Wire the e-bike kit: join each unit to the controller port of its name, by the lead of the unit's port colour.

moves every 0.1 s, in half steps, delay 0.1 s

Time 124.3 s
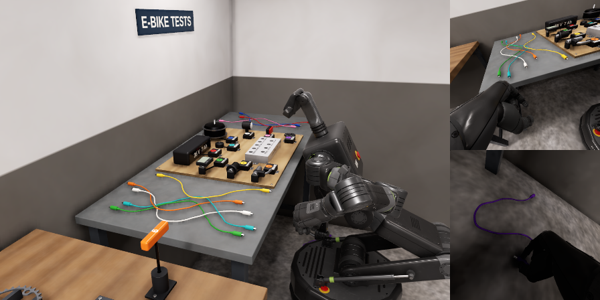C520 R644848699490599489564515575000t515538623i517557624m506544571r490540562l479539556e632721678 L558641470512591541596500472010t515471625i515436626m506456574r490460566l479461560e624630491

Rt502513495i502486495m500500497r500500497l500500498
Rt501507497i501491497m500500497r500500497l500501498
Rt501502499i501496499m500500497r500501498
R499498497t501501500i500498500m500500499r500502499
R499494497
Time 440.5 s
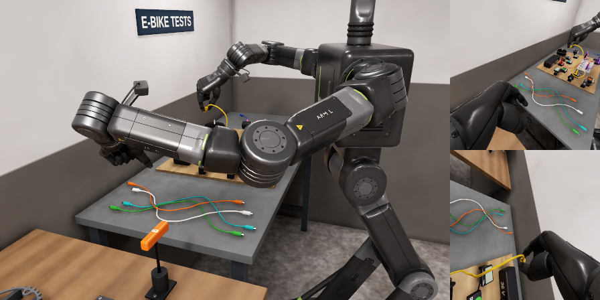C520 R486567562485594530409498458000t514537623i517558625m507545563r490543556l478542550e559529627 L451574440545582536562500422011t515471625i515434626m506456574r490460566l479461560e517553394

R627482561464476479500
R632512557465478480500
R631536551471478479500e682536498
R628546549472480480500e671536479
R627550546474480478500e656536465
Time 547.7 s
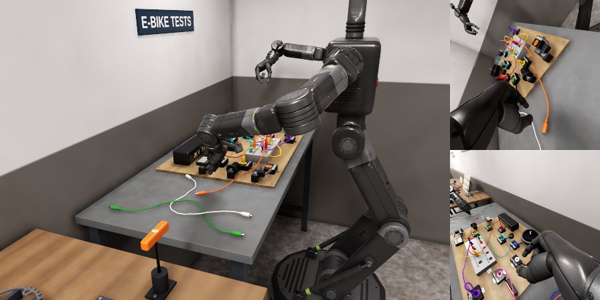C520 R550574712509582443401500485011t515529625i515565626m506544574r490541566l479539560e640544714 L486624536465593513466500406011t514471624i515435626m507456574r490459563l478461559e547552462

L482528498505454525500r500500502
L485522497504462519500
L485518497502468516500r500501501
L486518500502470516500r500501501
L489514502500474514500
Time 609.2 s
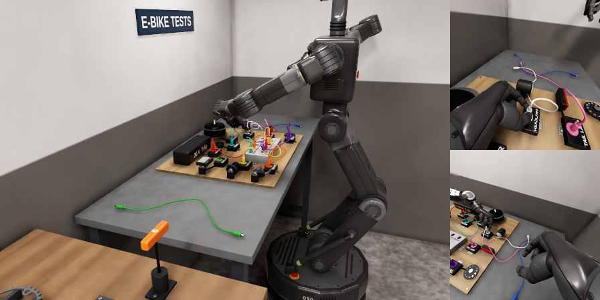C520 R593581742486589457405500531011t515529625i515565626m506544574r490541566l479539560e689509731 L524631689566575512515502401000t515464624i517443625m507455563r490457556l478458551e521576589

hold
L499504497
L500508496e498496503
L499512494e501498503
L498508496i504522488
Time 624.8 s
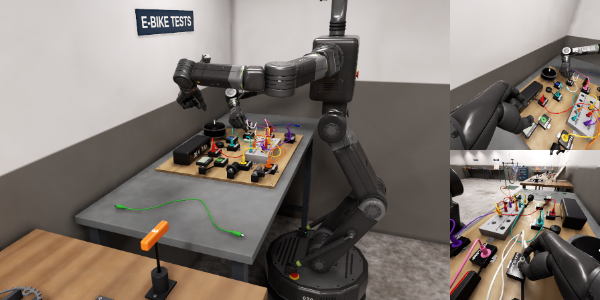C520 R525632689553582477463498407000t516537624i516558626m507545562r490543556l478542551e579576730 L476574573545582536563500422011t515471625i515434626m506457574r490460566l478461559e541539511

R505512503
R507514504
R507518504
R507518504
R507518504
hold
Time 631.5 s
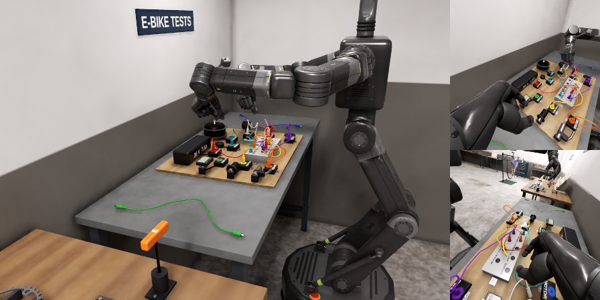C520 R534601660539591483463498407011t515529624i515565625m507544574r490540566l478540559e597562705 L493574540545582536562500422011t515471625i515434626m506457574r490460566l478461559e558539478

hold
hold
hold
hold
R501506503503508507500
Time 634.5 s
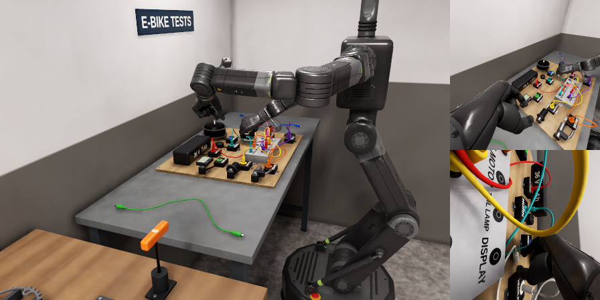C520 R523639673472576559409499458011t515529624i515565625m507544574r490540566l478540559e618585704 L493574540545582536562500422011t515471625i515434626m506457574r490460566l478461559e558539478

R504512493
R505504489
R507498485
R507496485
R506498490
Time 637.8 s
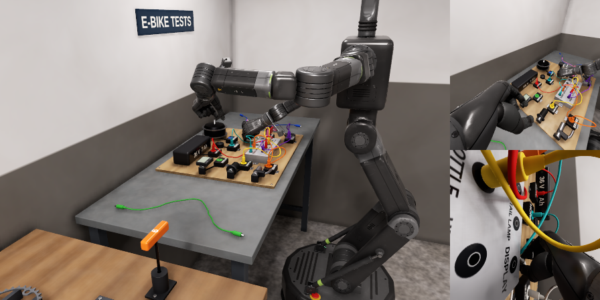C520 R524641669471575559409498458000t509535624i517554626m507545563r490542556l478542551e618586703 L493574540545582536562500422011t515471625i515434626m506457574r490460566l478461559e558539478

Rt506508498i500495497m500500504r500499506l501499503
Rt506497500i499507500m500499509l501497506
Rt506496500i499509500m500499505l501498507
Ri499508500m500500503r500500502
Rm500500502r500500502l500500502
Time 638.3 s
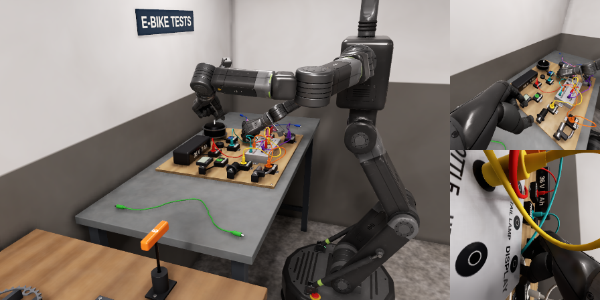C520 R524641670471575559409498458008t515531624i515562625m507544570r490541563l479539558e618586703 L493574540545582536562500422011t515471625i515434626m506457574r490460566l478461559e558539478

Ri500501500r500500502l500500501
Rm499500502r500500502
R502500501m499500502r500500502
R502502501
hold
Rt501500501m500500501
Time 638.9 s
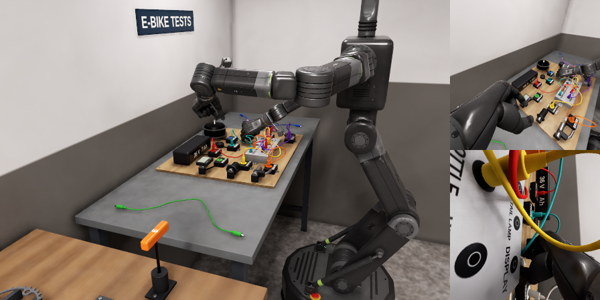C520 R524641669471575559409498458009t514530624i516564625m506544574r490540566l478539559e618586703 L493574540545582536562500422011t515471625i515434626m506457574r490460566l478461559e558539478

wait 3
Rt501506500i500496500
hold
Rt501507499i500496500
Rt501507499i500496500
Rt501502499i500495500
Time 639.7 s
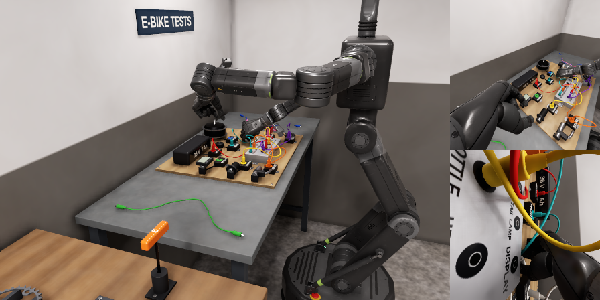C520 R524641669471575559409498458003t514535625i515560625m506544574r490540566l478539559e618586703 L493574540545582536562500422011t515471625i515434626m506457574r490460566l478461559e558539478

Rt502512496i502489496m500500499r500500499
Rt503524491i504478491m500500497r500500497l501500497
Rt505533485i506470484
Ri506471485m500500497r500500497
Rm500500497r500500497l501501497
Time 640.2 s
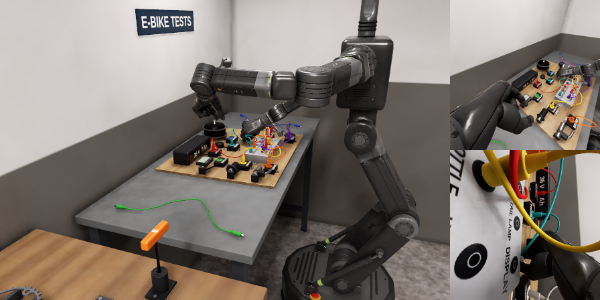C520 R524641669471575559409498458000t514538624i516558625m506544572r490540563l479539557e618586703 L493574540545582536562500422011t515471625i515434626m506457574r490460566l478461559e558539478

Rm500500497
Rm500500497r500500497
Rm500500497r500501497l500500498
hold
Rm500500497r500501498l500500498
hold
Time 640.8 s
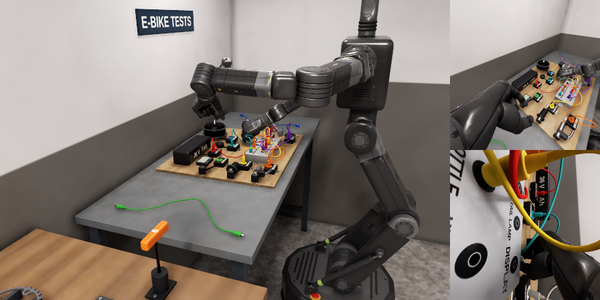C520 R524641669471575559409498458000t514538624i516558625m506544566r490541558l479540552e618586703 L493574540545582536562500422011t515471625i515434626m506457574r490460566l478461559e558539478

Rm500500497r500501498l500501499
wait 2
R503480502t504527488i505474488m500501498r499501499l500501499
R506456502497500498500t504525489i505476489
R516422501487496494500t504521492i504480492
R531404501475492487500t502513496i502488496
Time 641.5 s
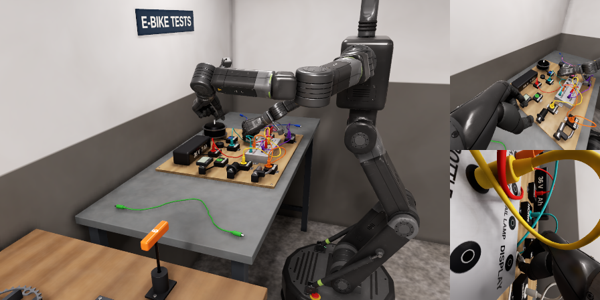C520 R525634669472578556410498457000t514538624i517558625m506546562r489543556l478542551e618583705 L493574540545582536562500422011t515471625i515434626m506457574r490460566l478461559e558539478

R546386503463490481500t502511497i501490497e524420566
R560380503454488475500t503513496i499488496e534408569
R573384504452486471500t503515495i501486495
R586394503448486469500t503516494i502484494
R598408503450486468500t503518493i503482493
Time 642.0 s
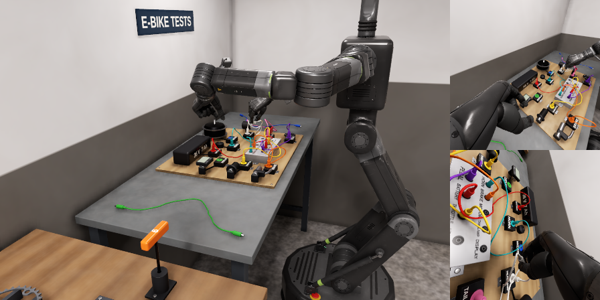C520 R538611669483595528414499449000t514537624i516559626m506545562r489543556l478542551e628564721 L493574540545582536562500422011t515471625i515434626m506457574r490460566l478461559e558539478

R607420504450486468500t503519492i503480492
R609436504451486466500t503519493
R607446500452486464500
R578466486453484462500i504481492
R539486473454484464500
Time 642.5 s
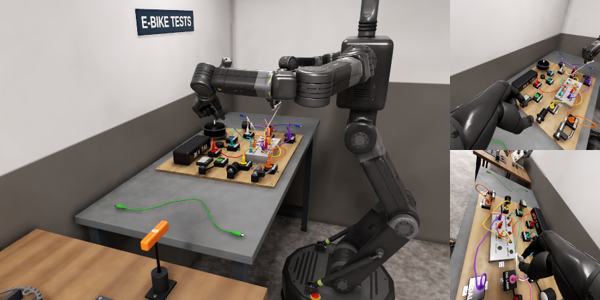C520 R564595667509599488420500440000t513538624i516559626m506545562r489543556l478542551e645552727 L493574540545582536562500422011t515471625i515434626m506457574r490460566l478461559e557539478

R480514454460484467500
R434540441468486472500t504517494i501485494
R412568436478486479500t504511497i499491497
R416588441485488483500t505513496i500489496e387562446
R438596455492490490500t505515495i501486495
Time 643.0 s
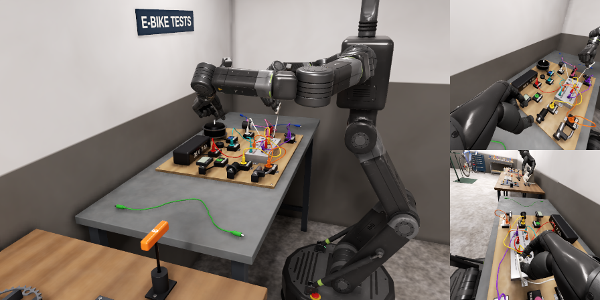C520 R555602654534587465428500430000t513537624i517559625m506545562r489543556l478542551e623565719 L493574540545582536562500422011t515471625i515434626m506457574r490460566l478461559e558539478

R460592470497494498500t504517494i502484494
R482572484500496500500t503519493i502483493
R492552490i503482493
R498526496t503517494i503484494
R500510500501500503500t502511497i502490497
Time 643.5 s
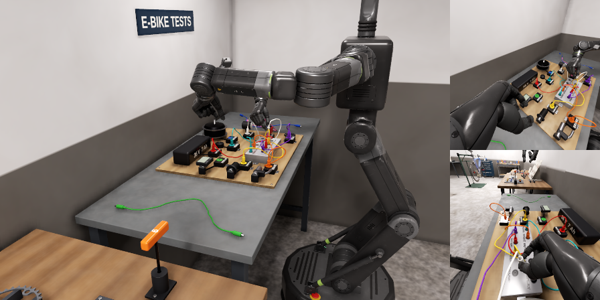C520 R547620648540584464432501427000t514537624i516558625m506545562r489543556l478542551e615573711 L493574540545582536562500422011t515471625i515434626m506457574r490460566l478461559e558539478

Rt502509497i501492497
hold
Rt502510497i501491497m500500501
hold
hold
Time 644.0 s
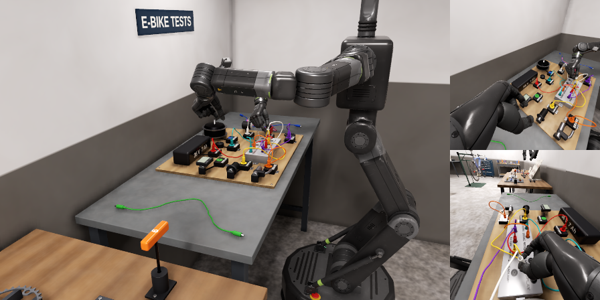C520 R547621648539585464432500427000t514537625i516559625m506545563r489543556l478542551e615573711 L493574540545582536562500422011t515471625i515434626m506457574r490460566l478461559e558539478

R507504504494500491500t502514496i502487496
R511510505488500482500t502515495i502485495
R516516505480500475500
R517516506479500474500
R517516506482500476500t502515495
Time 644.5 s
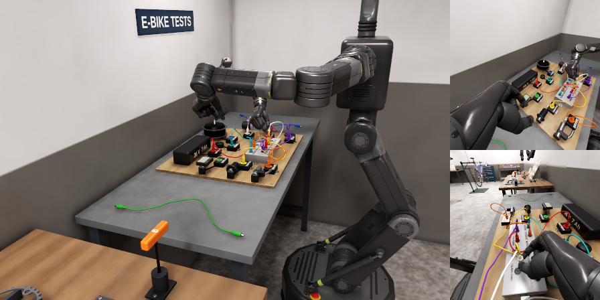C520 R549623648548576457432502427000t514538625i516559626m506545563r489543556l478542551e614576709 L493574540545582536562500422011t515471625i515434626m506457574r490460566l478461559e558539478

R514514504486500481500
R511514502493500488500
R506514502496500495500
R503512502
R502510501
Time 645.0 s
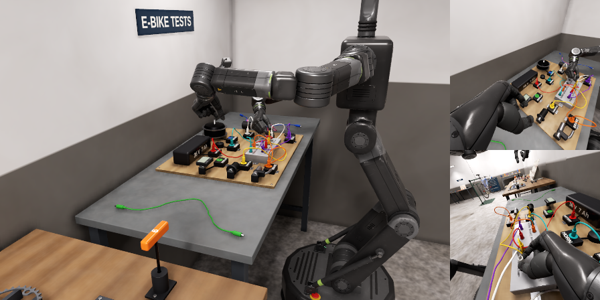C520 R552627648556566451432503427000t514538625i516559626m506545563r489543556l478542551e613579706 L493574540545582536562500422011t515471625i515434626m506457574r490460566l478461559e558539478

R502508501
R502508501
R503506502
hold
Rt502517494i503483494
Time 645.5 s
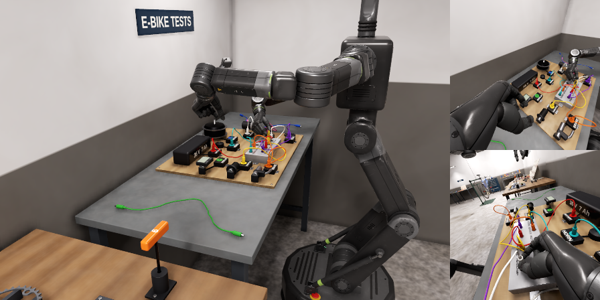C520 R552628649556566450432503427000t514538625i516559626m506545563r489543556l478542551e613580706 L493574540545582536562500422011t515471625i515434626m506457574r490460566l478461559e558539478

Rt503520492i504480492
Rt503523491i504478491
Rt504526489i504475489
Rt502518493i500482493m500500499
Rt502519492i501481492
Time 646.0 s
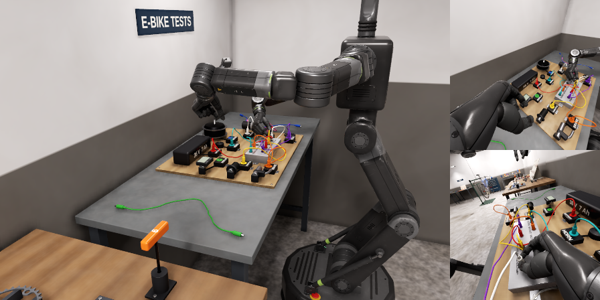C520 R552629649556566451432503427000t514538624i517558626m506545563r489543556l478542551e613580706 L493574540545582536562500422011t515471625i515434626m506457574r490460566l478461559e558539478

Rt503523491i504478491
Rt504526489i505475489
R503490502t504527488i505474488
R503472502t503522491i503478491
R508448510506504506500t503519493i503481493e517470530
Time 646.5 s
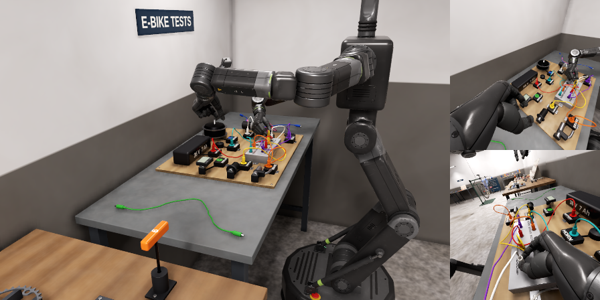C520 R552628649556566451432503427000t513538624i516558626m506545562r489543556l478542551e613579706 L493574540545582536562500422011t515471625i515434626m506457574r490460566l478461559e558539478

R515428524513508513500t503511497i502489497e540454549
R527416539521516523500t503510497e566442564
R536416552528520527500e587434568
R541424562533524531500i502489496
R544436569534526532500t502513496i502487496m500500501
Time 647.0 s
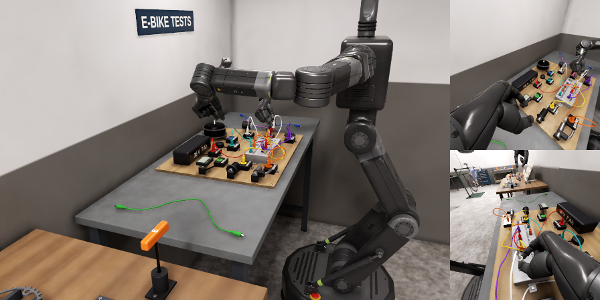C520 R556611657540581457424503435000t514537625i516559626m506545562r489543556l478542551e630565721 L493574540545582536562500422011t515471625i515434626m506457574r490460566l478461559e558539478

R546452572535524530500t502514495i502486495
R548468576539524528500t502516494i502484494
R550480582540524526500t503518493i502482493
R550490585541526524500t504520492i503481492
R551496587541526522500i504480492
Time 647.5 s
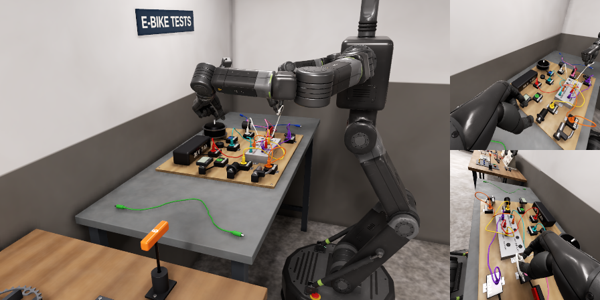C520 R566603676511598481412501453000t513538624i516558626m506545563r489543556l478542551e656549727 L493574540545582536562500422011t515471625i515434626m506457574r490460566l478461559e557539478

R551500587542526520500
R550504589544526516500
R550510589545526515500
R548522588545528512500
R548536588543528511500t504516494i499483493
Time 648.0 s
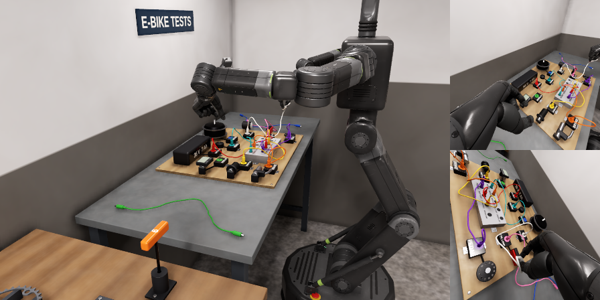C520 R577604699496599516403500475000t512539624i520558626m506545563r489543556l478542551e674535724 L493574540545582536562500422011t515471625i515434626m506457574r490460566l478461559e557539478

R545556581538528508500t504514495i498485494
R542576575532528506500t504509498i498490497
R534588562523526505500t504511497i500488496
R528588549517522504500t504514496i502486495
R521576537512518503500t503513496i502488496
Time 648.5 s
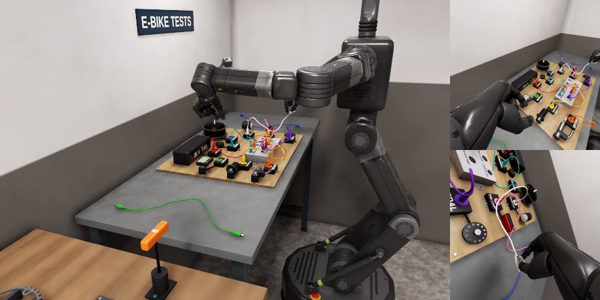C520 R588620717498591542400499497000t513538625i516559626m506545563r489543556l478542551e675536724 L493574540545582536562500422011t515471625i515434626m506457574r490460566l478461559e558539478

R517562530509514501500t503511497i502490497
R511550519512510500500
R506540506517504499500
R501536498524502499500
R499534497527500498500
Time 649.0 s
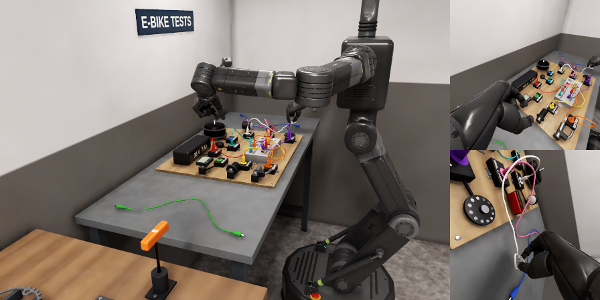C520 R591634722501585552400498505000t513538625i516559626m506545563r489543556l478542551e670545725 L493574540545582536562500422011t515471625i515434626m506457574r490460566l478461559e558539478

R499534497527502498500
R499532497525502497500e468546498
R499530497520500499500
R500524500513500499500
R502518501
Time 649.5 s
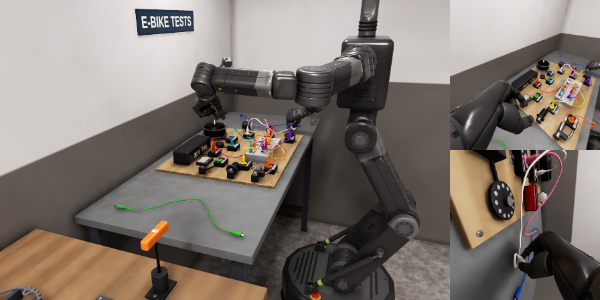C520 R591641722502573568400498506000t513538625i516559626m506545563r489543556l478542551e664556724 L493574540545582536562500422011t515471625i515434626m506457574r490460566l478461559e558538478

R500506500
hold
hold
hold
hold
hold
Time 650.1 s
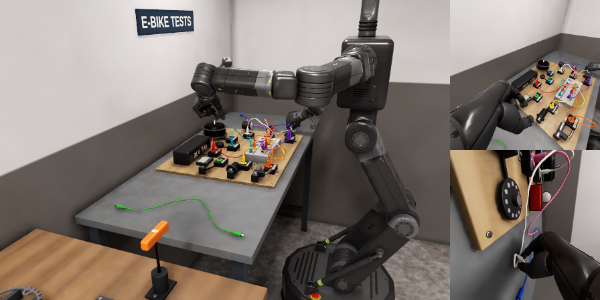C520 R591643722503573569400498506000t513538625i516559626m506545563r489543556l478542551e663557724 L493574540545582536562500422011t515471625i515434626m506457574r490460566l478461559e558539478

hold
R499502502
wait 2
Rt504513496i502487496
Rt504515495i502485495
Rt504517494i502483494
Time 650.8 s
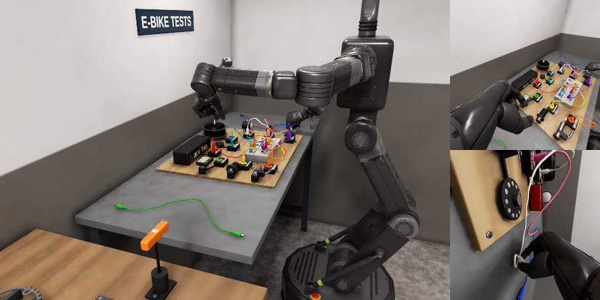C520 R591643722503573569400498506000t512538625i517558626m506545563r489543556l478542551e663557724 L493574540545582536562500422011t515471625i515434626m506457574r490460566l478461559e557539478

Rt504519493i502482493
Rt505516494i502484494m500499501r500500501l500500501
Rt504506497i501493497m500499504r500499504l500500503
Rt504495500i500503499m500499508r501498509l500499505
Rt503492500i499507500m500499509r500499506l501498504
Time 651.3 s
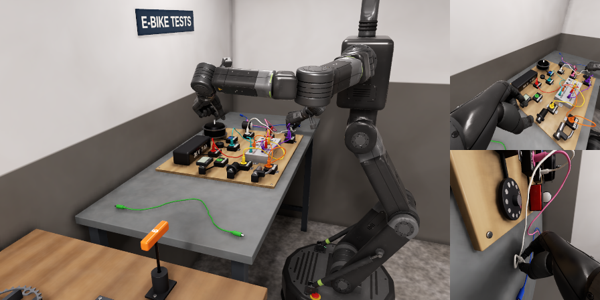C520 R591643722503573569400498506000t512536624i516558626m506544565r490542558l478542553e663557724 L493574540545582536562500422011t515471625i515434626m506457574r490460566l478461559e558539478

Rt503492500i499508500l501499503
Rt502494500r500500502
Rt501498500i500501500m500500502l500500502
Rr500500502
Rt500501500r500500501l500500502
